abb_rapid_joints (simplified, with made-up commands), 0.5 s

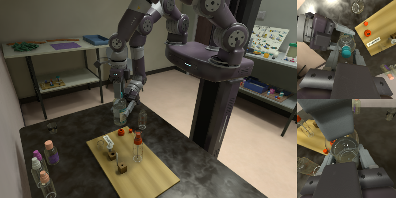R joints -17 53 56 77 -23 -71 -3, 472 23 63, 69 59 -42, 65 -76 0, 62. L joints -22 45 12 91 -1 33 168, 470 23 162, 0 0 -100, 57 82 1, 40. Torso joints 726. Base. Camera 673 730 537, -39 -79 -48, -91 42 4
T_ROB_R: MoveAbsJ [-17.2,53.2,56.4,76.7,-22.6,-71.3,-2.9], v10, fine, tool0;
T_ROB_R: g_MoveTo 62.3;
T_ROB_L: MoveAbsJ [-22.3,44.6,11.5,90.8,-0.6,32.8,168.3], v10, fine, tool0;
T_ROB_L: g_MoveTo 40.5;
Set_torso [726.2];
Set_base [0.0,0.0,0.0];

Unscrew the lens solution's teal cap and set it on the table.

T_ROB_R: MoveAbsJ [-17.2,53.2,56.5,76.8,-22.5,-71.2,-3.0], v10, fine, tool0;
T_ROB_R: g_MoveTo 56.9;
T_ROB_L: MoveAbsJ [-22.2,44.6,12.1,90.4,-0.3,32.6,131.8], v10, fine, tool0;
Set_base [-0.1,0.2,0.0];
